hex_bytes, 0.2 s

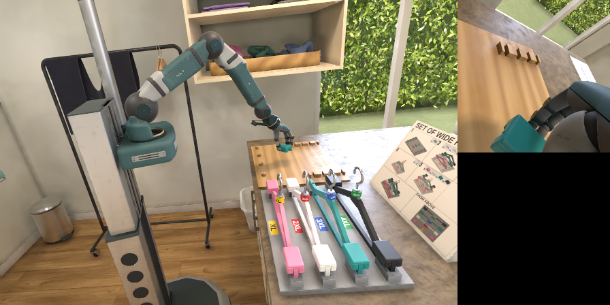R 225 495 1165, 9 99 -11, 80 -1 59, 40, tips 15 19 124, 21 73 126, 4 75 125. Base. Camera 603, -4 39 92, 99 10 0

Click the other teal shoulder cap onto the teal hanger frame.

5766E282B824836981BFC800800800800800800800800800800800800
